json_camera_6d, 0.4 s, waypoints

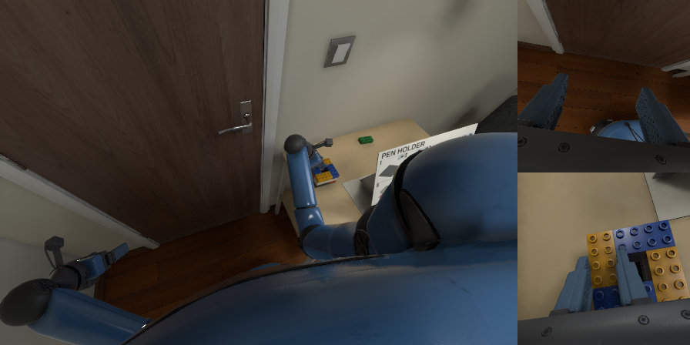R 270 -44 841, 64 23 73, 29 81 -51, 30. L -454 244 591, -11 0 99, 95 -28 10, 80. Base. Camera 749, 0 -55 -84
{"right": {"position": [0.270, -0.044, 0.841], "rotation": [0.708, -0.540, -0.455, 0.290, 0.810, -0.511], "gripper": 0.030}, "left": {"position": [-0.454, 0.244, 0.591], "rotation": [-0.277, -0.960, -0.025, 0.955, -0.279, 0.104], "gripper": 0.080}, "base": [0.000, 0.000, 0.000]}

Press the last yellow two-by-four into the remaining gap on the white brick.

{"right": {"position": [0.270, -0.041, 0.846], "rotation": [0.716, -0.538, -0.445, 0.289, 0.809, -0.512], "gripper": 0.000}, "left": {"position": [-0.453, 0.242, 0.592], "rotation": [-0.277, -0.961, -0.021, 0.955, -0.278, 0.106], "gripper": 0.080}, "base": [0.000, 0.000, 0.001]}
